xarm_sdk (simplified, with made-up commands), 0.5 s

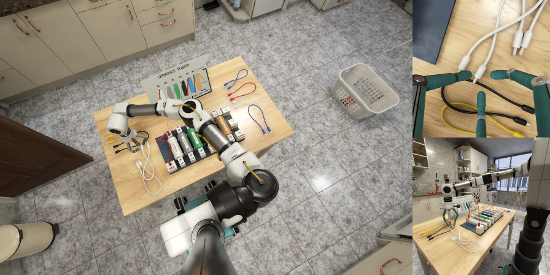R 546 178 63, 0 0 -100, 12 99 0, 36, tips 0 -24 199, 21 12 199, -21 12 199. Base. Camera 48 -27 1121, 32 -16 -93, -44 -90 0
arm.set_servo_cartesian([545.9, 178.2, 63.0, -180.0, -0.1, 173.2])
arm.set_gripper_position(174)
arm.move_thumb(0.0, -24.4, 199.4)
arm.move_index(20.7, 12.2, 199.4)
arm.move_middle(-20.9, 12.4, 199.4)
base.move(0.0, 0.0, 0.0)

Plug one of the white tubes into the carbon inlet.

arm.set_servo_cartesian([544.5, 180.7, 38.7, -180.2, 2.7, 173.2])
arm.set_gripper_position(173)
arm.move_thumb(0.0, -23.7, 199.3)
arm.move_index(20.1, 11.8, 199.3)
arm.move_middle(-20.4, 11.9, 199.3)
base.move(0.0, -0.2, 0.0)
